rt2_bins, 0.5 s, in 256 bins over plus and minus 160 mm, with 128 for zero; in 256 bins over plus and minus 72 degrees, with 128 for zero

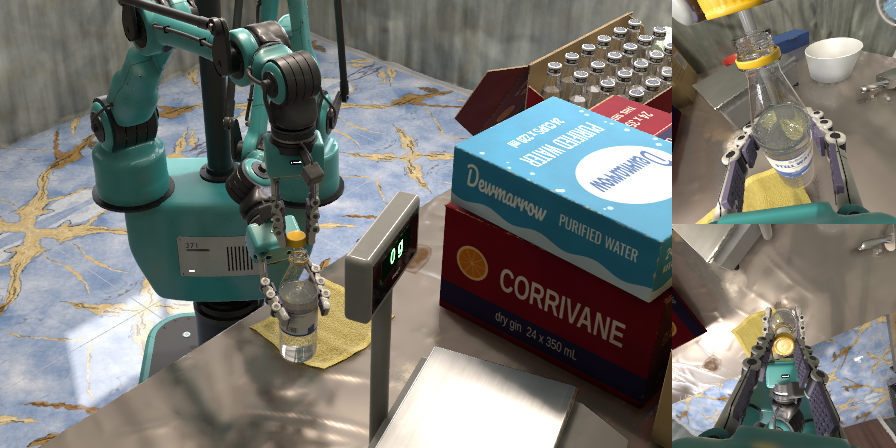R 573 166 280, 1 0 -100, 12 -99 0, 30. L 590 173 145, 85 33 -41, 36 -93 0, 59. Camera 1856 182 1137, -83 3 -55, 4 100 0

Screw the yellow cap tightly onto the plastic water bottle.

0 128 128 128 128 128 128 210 128 129 126 123 139 127 141
